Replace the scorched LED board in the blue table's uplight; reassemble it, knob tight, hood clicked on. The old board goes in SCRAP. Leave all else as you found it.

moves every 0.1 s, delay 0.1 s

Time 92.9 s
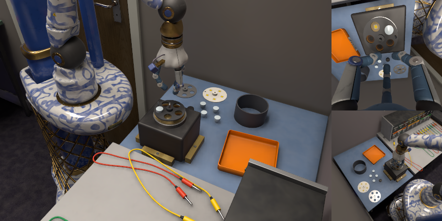C541 R500639436501600500457500590028t500478647i519511647m481511647e431539460

R483514481500497501500
R492514491499498501500
hold
R499501500
hold
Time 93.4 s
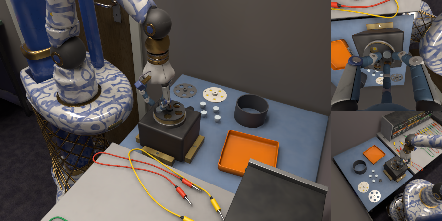C541 R494644428501600500454501589028t500478647i519511647m481511647e431539459

hold
R500507500
R500513500
R500514499
R500511500
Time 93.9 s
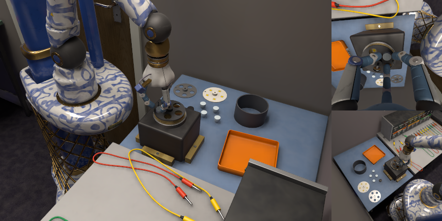C541 R494648428501600500454501589028t500478647i519511647m481511647e434539458

R499506500
hold
R500500500
hold
Rt500503500i497499500m503498500
Rt500505500i495497500m504497500
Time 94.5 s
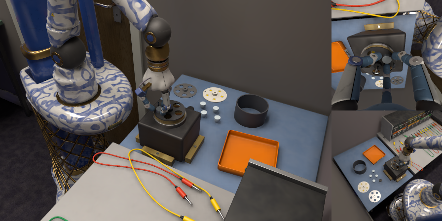C541 R494650428501600500454501589028t500478647i519511647m481511647e434539457

Rm505497500
Rt500505500i495497500m505497500
Rt500501499i498499499m502499499
Rt500504498i494497497m506497497
Rt500507497i491495495m509495495
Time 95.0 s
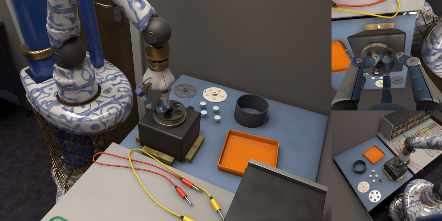C541 R494650428501600500454501589020t500482647i515509647m484509647e434539457

hold
hold
R500492500t500506497
R501483501
R505474508
